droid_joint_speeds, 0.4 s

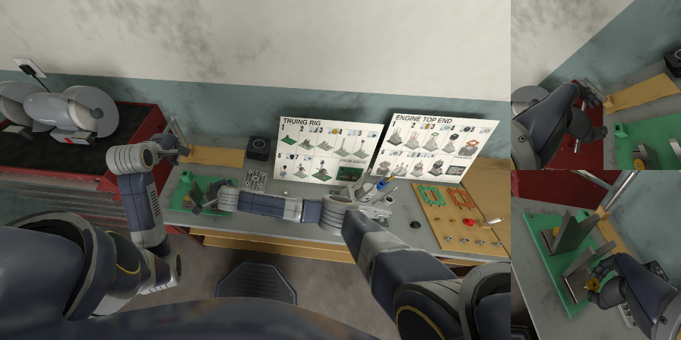R joints -10 44 -82 75 13 -63 59, 397 180 65, 0 0 -100, 84 54 0, 22, tips 15 28 124, 24 65 126, 6 66 125, -10 43 56, -22 42 51. L joints 49 15 -28 123 9 -85 1, 463 336 256, 22 7 -97, -94 -26 -23, 46, tips 15 -16 125, 23 -77 126, 7 -78 125, -10 -40 66, -22 -39 60. Torso joints 660. Base. Camera 105 9 730, 56 6 -82, 11 -99 0

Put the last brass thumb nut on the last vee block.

[-0.04, -0.02, 0.00, -0.07, -0.03, 0.05, 0.02, 0.92, 0.000, 0.000, 0.000, 0.000, 0.000, 0.000, 0.000, 0.000, 0.000, 0.000, 0.000, 0.000, 0.000, 0.000, 0.000, 0.00, 0.00, 0.00, 0.00, 0.00, 0.00, 0.00, 0.52, 0.000, 0.000, 0.000, 0.000, 0.000, 0.000, 0.000, 0.000, 0.000, 0.000, 0.000, 0.000, 0.000, 0.000, 0.000, 0.000, 0.000, 0.000, 0.000]
